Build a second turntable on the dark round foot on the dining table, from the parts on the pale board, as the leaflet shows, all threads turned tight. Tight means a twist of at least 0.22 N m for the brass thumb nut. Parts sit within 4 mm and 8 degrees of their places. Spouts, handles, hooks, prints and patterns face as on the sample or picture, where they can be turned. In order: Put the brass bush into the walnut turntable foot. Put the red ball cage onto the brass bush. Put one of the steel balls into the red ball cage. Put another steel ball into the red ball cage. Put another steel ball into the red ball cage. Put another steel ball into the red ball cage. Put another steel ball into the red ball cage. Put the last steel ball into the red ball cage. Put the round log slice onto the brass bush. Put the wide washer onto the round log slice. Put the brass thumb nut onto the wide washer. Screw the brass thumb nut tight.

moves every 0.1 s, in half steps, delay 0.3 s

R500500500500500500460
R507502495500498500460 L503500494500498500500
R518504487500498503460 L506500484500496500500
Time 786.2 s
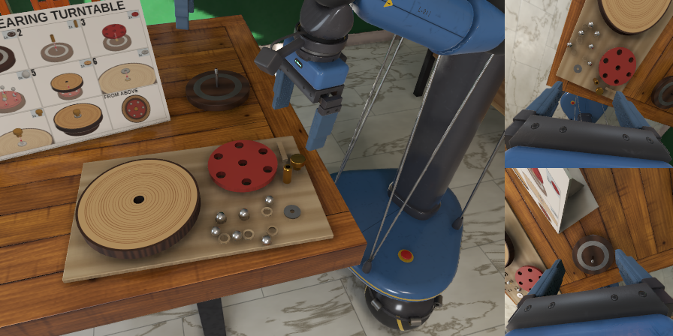C545 R462595470490599495500505600094e541564487 L518595369487599504455491589094e597562391

R537510472502494507500 L510502474500492500500
R556518457500488511460 L513502466500488500500
R567522448501486514461 L518502457500486500500
R573522442502484515500 L522500447500484500500
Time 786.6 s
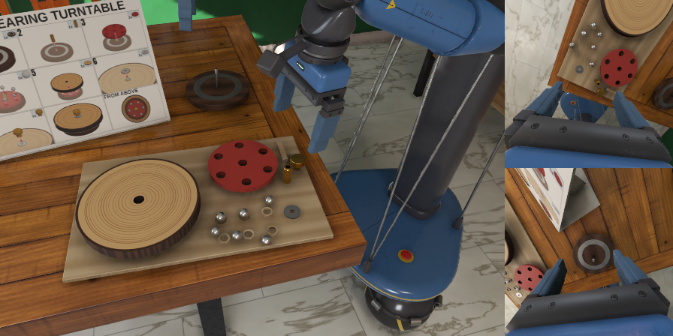C545 R464596468488599495498505600080e543565487 L519595367487599504453491588094e598562390

R575522439499480516500 L522498447500484500500
R577524440498478514500 L518496457500486500500
R577524443498476514500 L514496470500490500500
R578524445498474514500 L509498478
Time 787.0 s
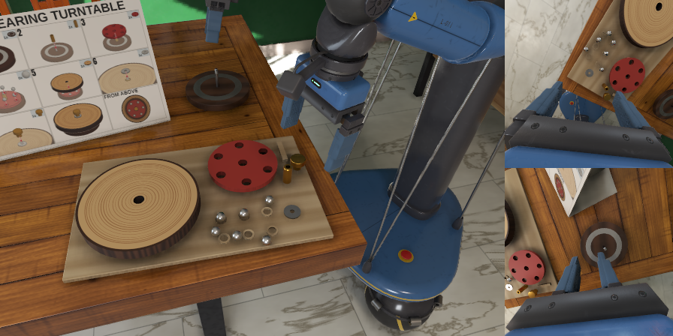C545 R479600456478597495486502599034e560569487 L523595357487599503443490582094e599562387

R576524447495472514500 L507498487
R572522452495472514500
R564520461495474512500
R550516470495478512500
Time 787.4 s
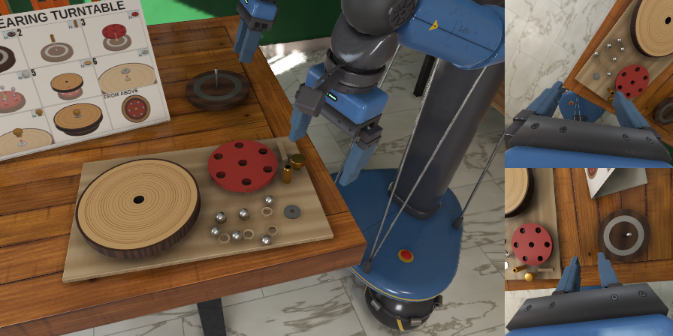C545 R497606443469594488467501594034e577570494 L526595350487599502439490578094e600562385

R534512477496484507500
R522508485497490503500
R512504492499494501500
hold
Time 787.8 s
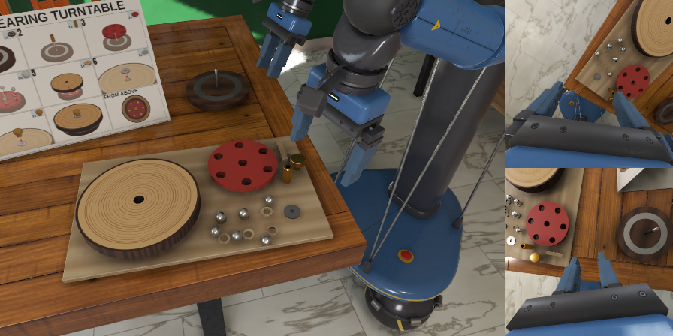C545 R510610435463590479450500587034e585569504 L526595350487599502439490578094e600562385

R501500499
L500500500
hold
B502504500
B507513500
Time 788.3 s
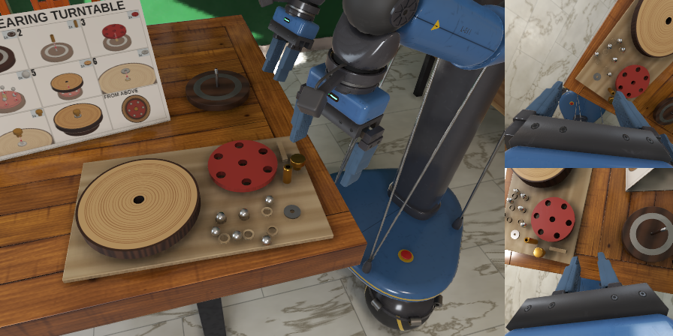C545 R512611434463590477447500585034e587568507 L526595350487599502439490578094e600562385

B514525500
B520536500
B525545500
B528550500
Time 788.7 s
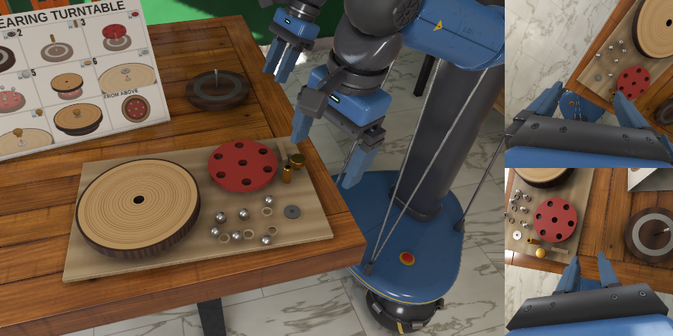C545 R512611431463590476447500585034e587569504 L526594347487599501439491579094e600562382

B529552500
B527549500
B524544499
B520536499
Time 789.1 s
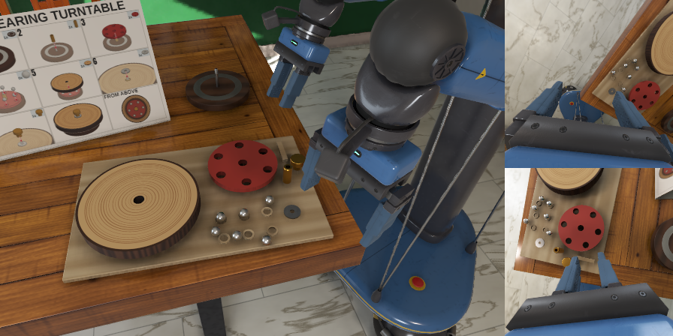C545 R514611406463590477447500585034e588569482 L528595322487599502439490578094e602562360

B514526500
B508514500
hold
hold
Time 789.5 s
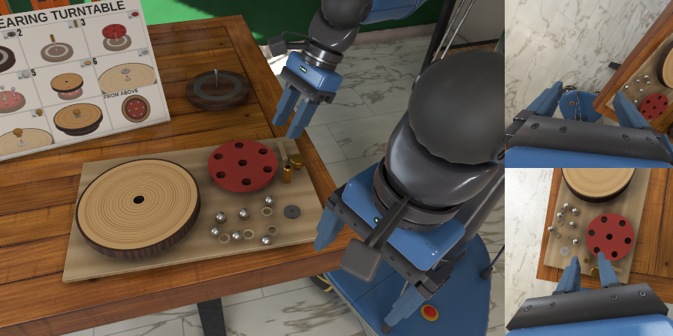C545 R516611384463590477447499585034e590569459 L529595301487599502439490579094e603562337

hold
hold
hold
hold
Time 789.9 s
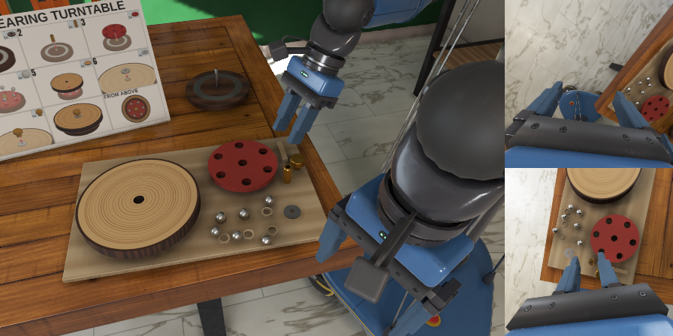C545 R515611383463590477447500585034e590569455 L529595299487599502439490579094e604562333

R501504496 B500500500
R500510500499500501500
R500528500497498503500
R501548499496498504500
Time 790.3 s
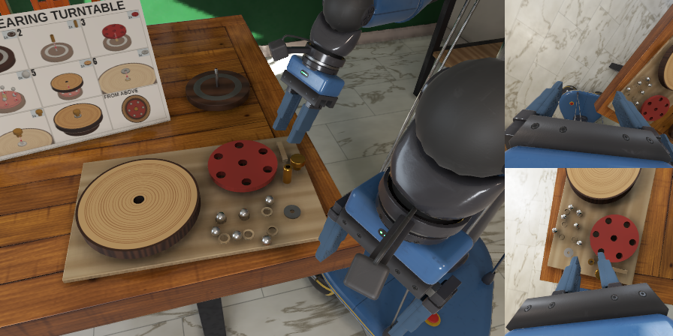C545 R516611382463590477447500585034e590569456 L529595299487599502439490579094e604562334

R503554494497498506500
R501548493499498504500
R500534494
R500520497499500501500
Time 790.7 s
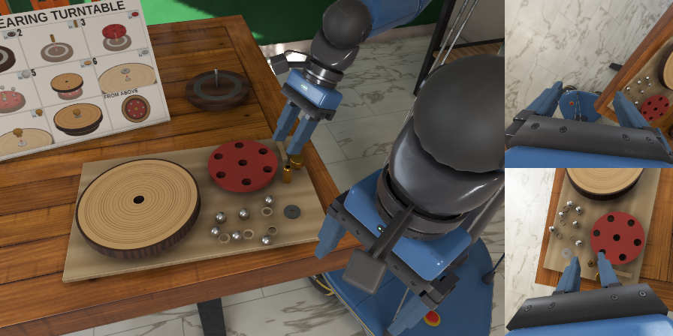C545 R516620382460588475446500584034e591568457 L529595300487599502439490579094e603562334

R500508500
hold
hold
hold
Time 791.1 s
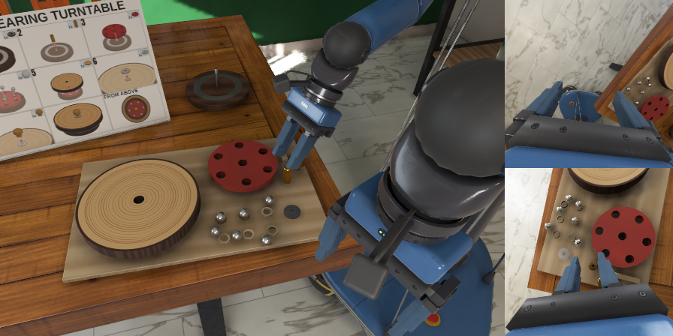C545 R516626381459587474446499584034e591568457 L529595299487599502439490579094e603562334

hold
R500512503500498500500
R500524506
R502532504
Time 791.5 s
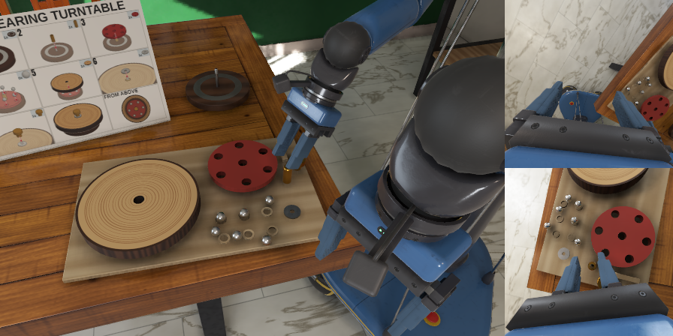C545 R516626381459587474446500584034e591568458 L529595299487599502439490579094e603562334

R500534500
R499528499
R500520500
hold
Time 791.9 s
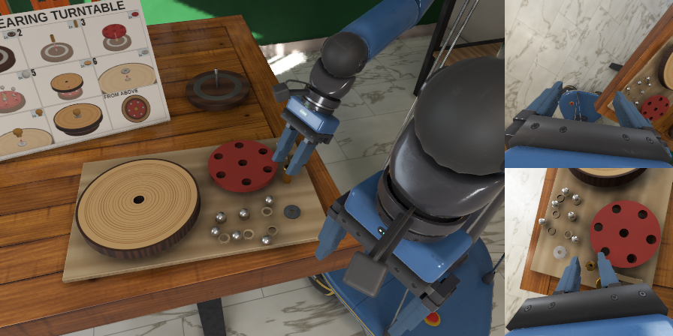C545 R516631382459587474445500584034e591568457 L529595299487599502439490579094e603562334

hold
R501500501500500500479
hold
R500500500
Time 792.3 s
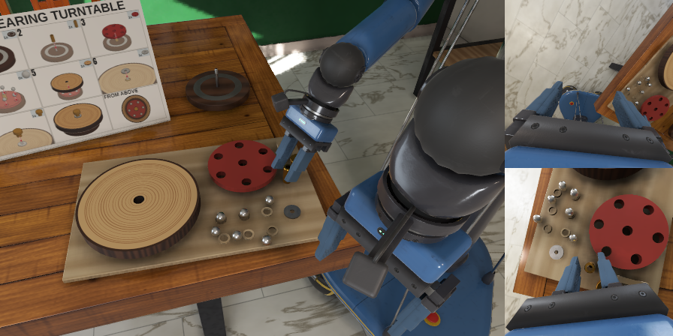C545 R516635382459587474445500584034e591568457 L529595299487599502439490579094e603562334

hold
hold
hold
R500496500
R500484500500500500493
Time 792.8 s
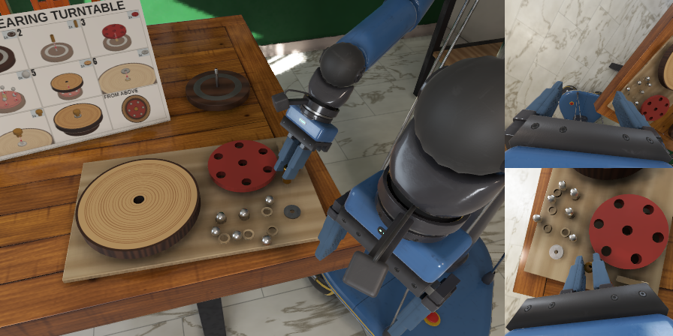C545 R516635382459587474445500584017e591568457 L529595299487599502439490579094e603562334

R500472500500500500504
R500472500
R500476500
R500486500
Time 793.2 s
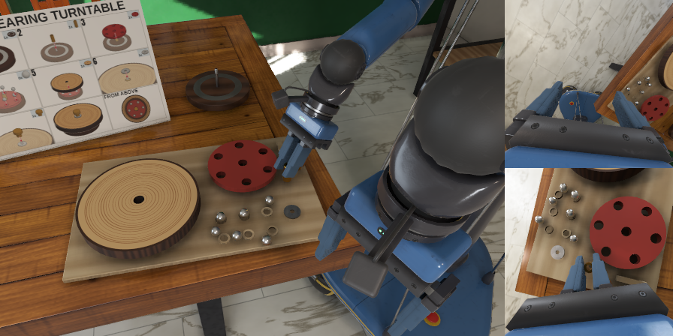C545 R516633382459587474445500584017e591568457 L529595299487599502439490579094e603562334

hold
hold
hold
hold
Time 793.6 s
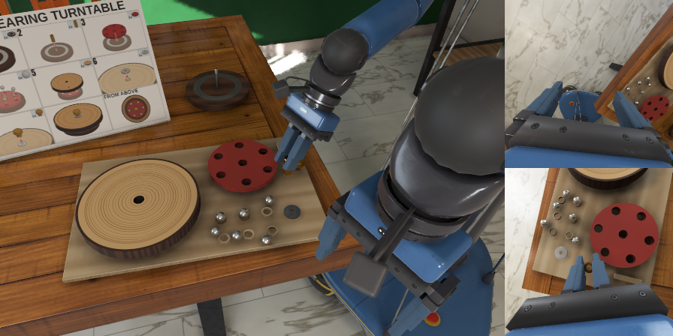C545 R516629382459587474445500584017e591568457 L529595299487599502439490579094e603562334

R496488507500502500500
R488476519500506500500
R475472536500514500500
R460474553500520500500
R449478567500526500500
R442484577501532501500
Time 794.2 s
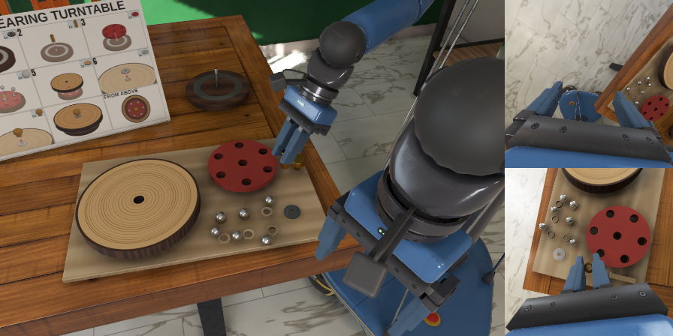C545 R513625385459587475448500585017e592568458 L529595299487599502439490579094e603562334

R440486583501536501500
R437486586501536501500
R440486586501534501500
R441486587500534500500
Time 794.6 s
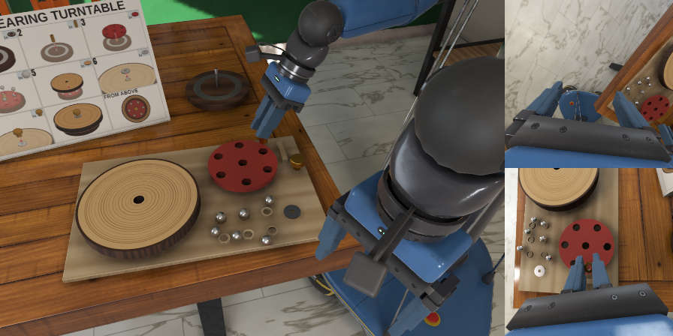C545 R502621400454588484467500595017e595568454 L529595299487599502439490579094e603562334

R445488588500534500500
R448488591503534500500
R456488595503532500500
R464490598500532500500
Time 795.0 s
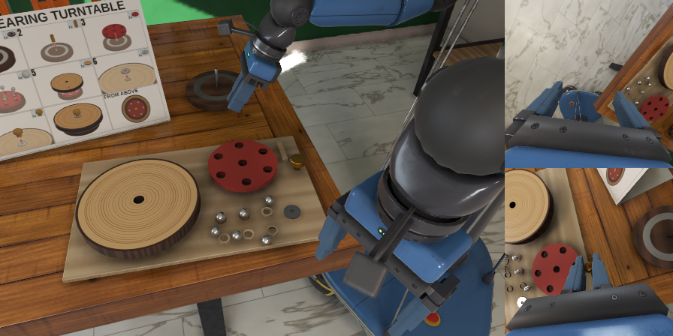C545 R489618419452588496493501600017e594569448 L529595299487599502439490579094e603562334

R473492600501532501500
R481492603501530501500
R484492600501530501500
R487494594501528499500
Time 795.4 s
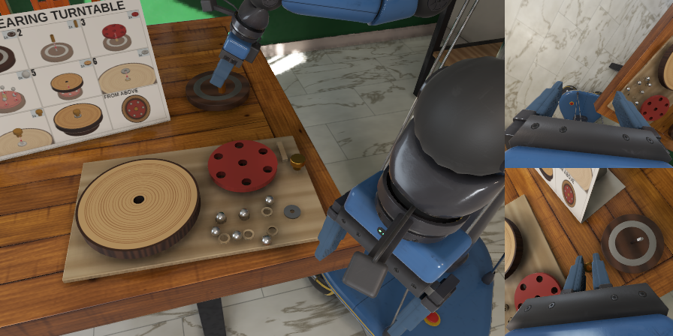C545 R480616441453588508517500598017e588570443 L529595299487599502439490579094e603562334

R489502577501524499500
R491510560501518501500
R494512538501512501500
R498510520500506500500
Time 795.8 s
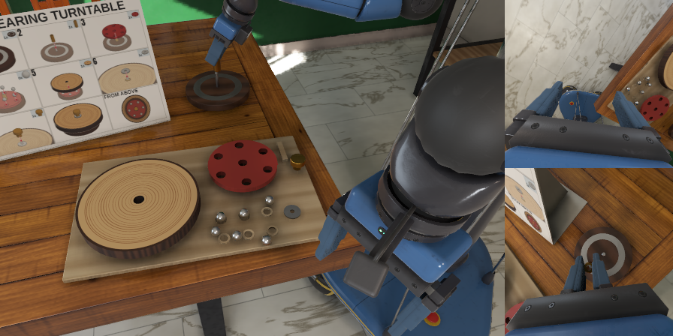C545 R476615462456588518538500592017e582570441 L529595299487599502439490579094e603562334

R499506507
R499500501
hold
hold
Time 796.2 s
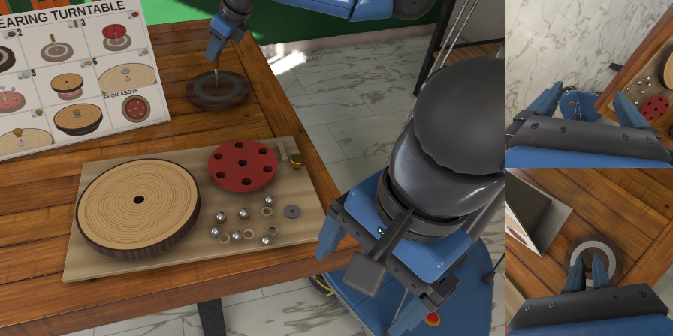C545 R475618470457588522545500589017e579570442 L529595299487599502439490579094e603562334

R500504500
R501510501
R501512501
R500510500
R500504500
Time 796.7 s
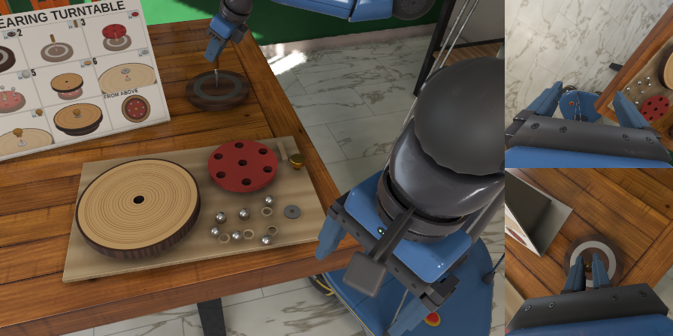C545 R475618470457587522545500589017e579570442 L529595299487599502439490579094e603562334

hold
hold
R500514500
R500530500
R500542500
